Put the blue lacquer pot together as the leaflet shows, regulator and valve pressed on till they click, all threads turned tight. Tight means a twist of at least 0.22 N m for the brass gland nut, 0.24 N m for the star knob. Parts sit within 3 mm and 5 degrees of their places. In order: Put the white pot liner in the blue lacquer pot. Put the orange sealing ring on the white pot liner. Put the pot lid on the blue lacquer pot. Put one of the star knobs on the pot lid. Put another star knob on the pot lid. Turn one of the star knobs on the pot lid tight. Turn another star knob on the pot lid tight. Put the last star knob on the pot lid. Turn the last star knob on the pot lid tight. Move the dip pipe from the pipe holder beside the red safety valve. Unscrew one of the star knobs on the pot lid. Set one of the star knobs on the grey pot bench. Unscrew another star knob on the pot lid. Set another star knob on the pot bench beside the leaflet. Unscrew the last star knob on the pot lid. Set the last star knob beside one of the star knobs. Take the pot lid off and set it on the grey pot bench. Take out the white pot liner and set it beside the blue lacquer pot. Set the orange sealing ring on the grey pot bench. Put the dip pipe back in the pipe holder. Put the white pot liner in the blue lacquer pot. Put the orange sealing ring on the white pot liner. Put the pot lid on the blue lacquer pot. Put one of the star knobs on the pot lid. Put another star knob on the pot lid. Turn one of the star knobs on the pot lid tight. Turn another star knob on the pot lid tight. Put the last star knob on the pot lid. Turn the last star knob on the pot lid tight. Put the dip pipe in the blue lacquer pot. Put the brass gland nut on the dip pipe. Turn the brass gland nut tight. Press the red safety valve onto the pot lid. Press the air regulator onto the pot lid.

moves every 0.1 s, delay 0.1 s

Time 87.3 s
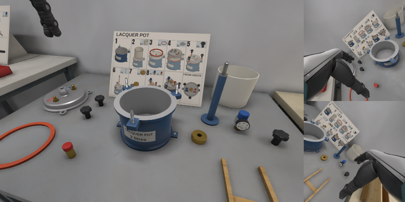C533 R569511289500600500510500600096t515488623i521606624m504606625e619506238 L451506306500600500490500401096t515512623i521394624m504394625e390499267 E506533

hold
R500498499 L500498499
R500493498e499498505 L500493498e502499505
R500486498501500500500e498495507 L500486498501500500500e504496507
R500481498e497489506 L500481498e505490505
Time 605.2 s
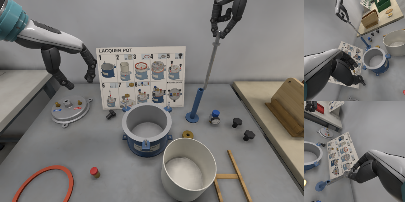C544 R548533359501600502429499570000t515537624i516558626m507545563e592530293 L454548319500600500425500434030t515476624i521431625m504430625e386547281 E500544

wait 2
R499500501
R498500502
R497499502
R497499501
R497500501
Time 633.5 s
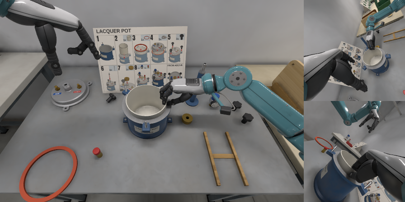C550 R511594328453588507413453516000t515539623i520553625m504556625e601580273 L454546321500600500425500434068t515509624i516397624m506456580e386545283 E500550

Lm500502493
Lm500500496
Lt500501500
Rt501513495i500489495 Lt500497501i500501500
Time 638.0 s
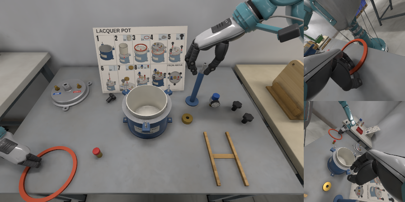C550 R533561331500600500402500517018t515530624i521563625m504563625e602548288 L391630288500600500406500534011t517471606i518435607m506457575e364553236 E500550

hold
hold
Li500500501
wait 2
Lt500495500i500505500
L500501500
Li500505500
Li500505500
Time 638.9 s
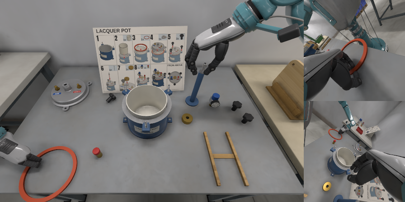C550 R533561331500600500402500517018t515530624i521563625m504563625e602548288 L391630288500600500406500534004t517467606i518439607m506457574e364552237 E500550

hold
Lt500499500i500505500
Lt500498500i500505500
Lt500497500i500499500
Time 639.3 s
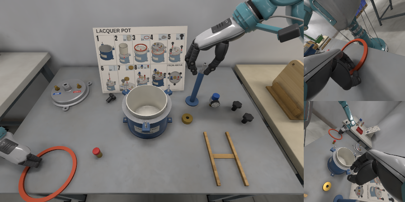C550 R533561331500600500402500517018t515530624i521563625m504563625e602548288 L391630288500600500406500534001t517466607i518443608m506457574e364552237 E500550

Lt501494496i501506496m500500498
Lt502486491i503513491m500500497
Lt503481487i504519487m500500497
L500500500m500500497
Lt503479487i504520487m500500497
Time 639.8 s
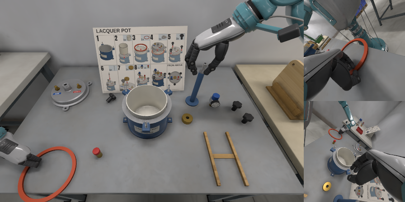C550 R533561331500600500402500517018t515530624i521563625m504563625e602548288 L391630288500600500406500534000t518465606i519443607m506456571e364553236 E500550

Li504520487m500500497
L500501500m500500497
Lt503479486m500500497
hold
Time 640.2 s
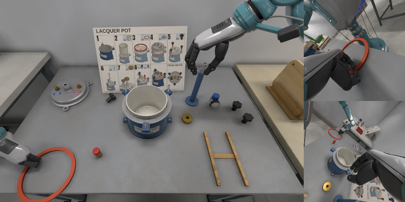C550 R533561331500600500402500517018t515530624i521563625m504563625e602548288 L391630288500600500406500534000t517465607i519444608m506456568e364552237 E500550

Lm500500497
hold
hold
L500493500m500499498
L500484500
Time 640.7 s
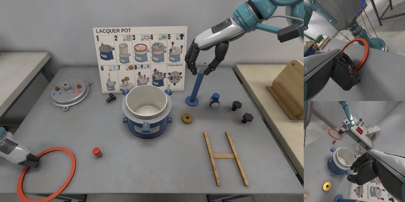C550 R533561331500600500402500517018t515530624i521563625m504563625e603548288 L391629288500600500406500534000t517465607i519444608m506456564e364552236 E500550

L500475501
L501470501
L503468502
L505469502500499499500i505520484
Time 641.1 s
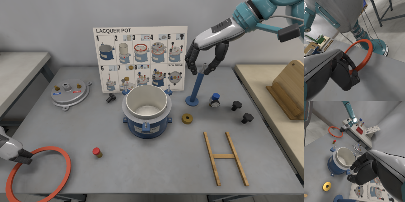C550 R533561331500600500402500517018t515530624i521563625m504563625e603548288 L392616288500600500406500534000t516464606i519444609m506455563e363543235 E500550

L507470503500498499500
L509471504
L512472505499498500500
L515473508500497500500
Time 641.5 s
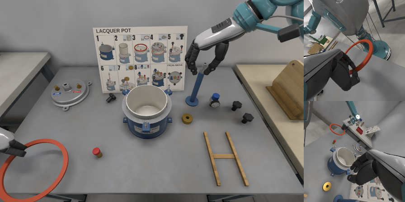C550 R533561331500600500402500517018t515530624i521563625m504563625e603548288 L395605290500600500405500531000t515464606i518444609m506455563e362537235 E500550

L521472511500496500500
L528471513500495499500
L535473517500494499500
L540477520500493499500
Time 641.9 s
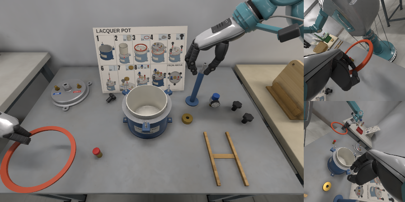C550 R533561331500600500402500517018t515530624i521563625m504563625e602548288 L407593295500600500403500525000t515464606i518444609m506455563e363544238 E500550

L544482522500492500500
L546485523500491500500
L547486523500491499500
L546487523500491499500
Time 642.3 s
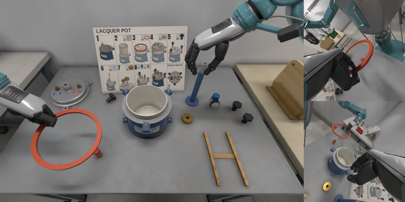C550 R533561331500600500402500517018t515530624i521563625m504563625e602548288 L426586305500600500401500513000t515464606i518444609m506455563e370559253 E500550

L546488523500491499500
L547488523500491500500
L547488523500491500500
L547488523501492499500
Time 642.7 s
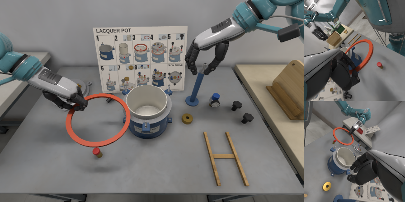C550 R533561331500600500402500517018t515530624i521563625m504563625e602548288 L448580316499600500400499499000t515464606i518444609m506455563e381565270 E500550

L546488523501492499500
L546488522500491499500t506480487
L544490522500491499500
L539493519501493499500
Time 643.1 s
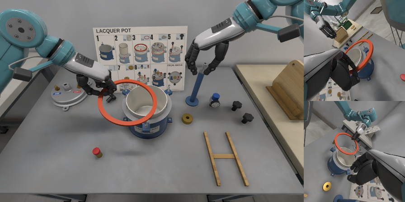C550 R533561331500600500402500517018t515530624i521563625m504563625e602548288 L465576324499600500401499488000t516464606i518444609m506455563e395564284 E500550

L528503514501495499500
L517512509500497499500
L508518505500498500500
L503517502
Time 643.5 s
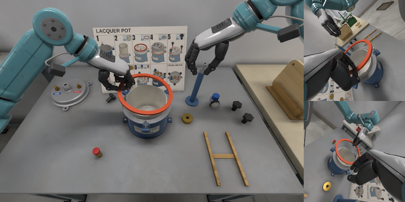C550 R533561331500600500402500517018t515530624i521563625m504563625e602548288 L474580328499600500402499483000t516464606i518444609m506455563e401566288 E500550

L501511500
L499504499501500499500
hold
hold
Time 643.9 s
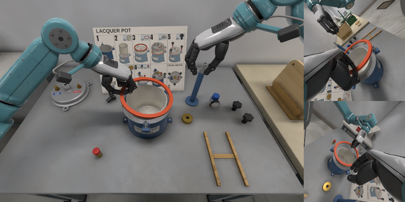C550 R533561331500600500402500517018t515530624i521563625m504563625e603548288 L474583328500600500402500482000t516464606i518444609m506455563e401567287 E500550

hold
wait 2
L501500503499500500500
L501500505498500499500
L501501505
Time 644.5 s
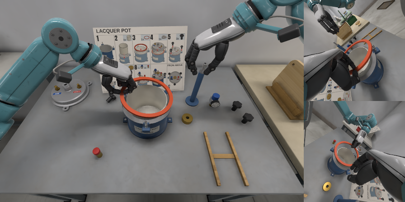C550 R533561331500600500402500517018t515530624i521563625m504563625e602548288 L474583329501600499402500482000t516464606i518444609m506455563e402567287 E500550

L500501506499500499500
L499501506498499499500
L499501506
L500504503
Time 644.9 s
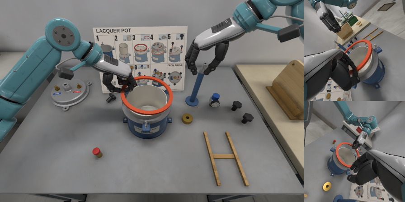C550 R533561331500600500402500517018t515530624i521563625m504563625e602548288 L474583331502600497402501482000t516464606i518444609m506455563e403567288 E500550

L500508501
L500511500
L500511500e497502497
L500510500
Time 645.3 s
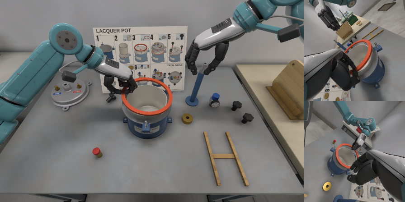C550 R533561331500600500402500517018t515530624i521563625m504563625e603548288 L474587332501600497402501482000t516464606i518444609m506455563e402569287 E500550

L499508500t506480487i505520483
L499508500
L499507500
L499507500
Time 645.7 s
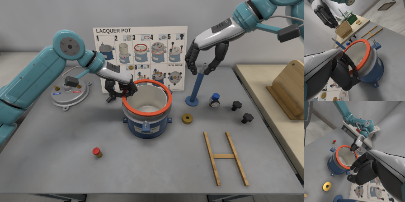C550 R533561331500600500402500517018t515530624i521563625m504563625e603548288 L474591332501600497402501482000t518465607i519444608m506455563e402570286 E500550

L499507501
hold
hold
L500500500
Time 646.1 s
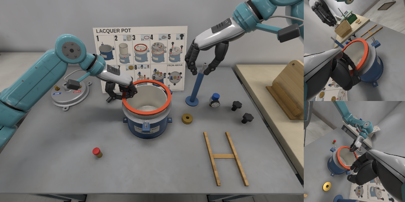C550 R533561331500600500402500517018t515530624i521563625m504563625e603548288 L473593332502600497402501481000t519465607i519444608m506455563e401571285 E500550

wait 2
L500493500
L500487500
L501483500
L500483500
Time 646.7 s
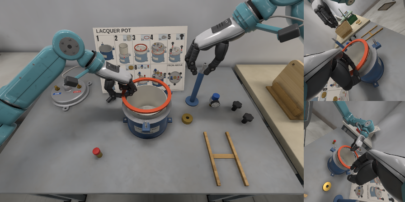C550 R533561331500600500402500517018t515530624i521563625m504563625e603548288 L473588332502600497402501481000t519465607i519444608m506455563e402569286 E500550

L500483500
L500484500
L500490500
hold
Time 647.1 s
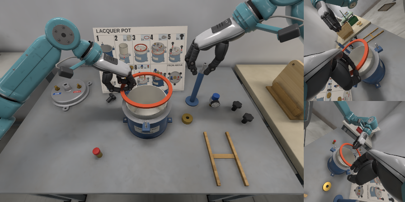C550 R533561331500600500402500517018t515530624i521563625m504563625e602548288 L473582332501600497402501482000t519465607i519444608m506455563e402566288 E500550

L500500500
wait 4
L501500499
L502500498500500501500
L502500498500501502500
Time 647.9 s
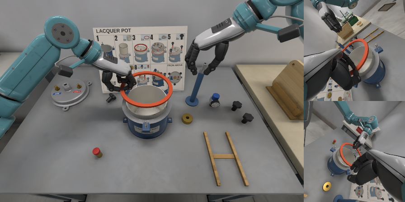C550 R533561331500600500402500517018t515530624i521563625m504563625e603548288 L474582332500600497402500482000t519465607i519444608m506455563e402566288 E500550

L501499498500501502500
L500500498500500502500
L500500498
L500500498501500501500
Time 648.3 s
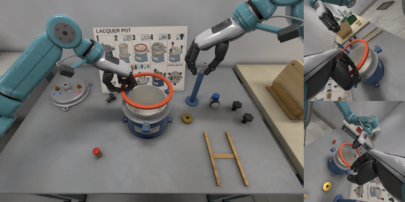C550 R533561331500600500402500517018t515530624i521563625m504563625e603548288 L474582331498600497402498482000t519465607i519444608m506455563e403565289 E500550

L500499498501500502500
L500499498
L501499498500501502500
L501500498
